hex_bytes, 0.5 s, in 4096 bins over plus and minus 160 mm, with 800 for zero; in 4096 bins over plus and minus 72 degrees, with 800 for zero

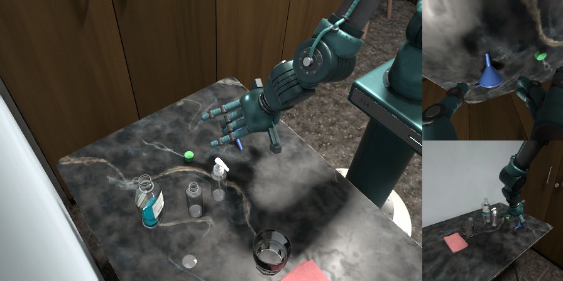R 70 772 679, -33 89 33, -91 -20 -35, 80, tips 0 -50 144, 35 98 133, 12 48 146, -12 49 147, -35 102 129. Camera 862, -1 77 63, 100 2 0

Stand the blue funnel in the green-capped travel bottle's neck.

67E7957FB8699E78F95C78008008008007F4806800800800800800800800800800
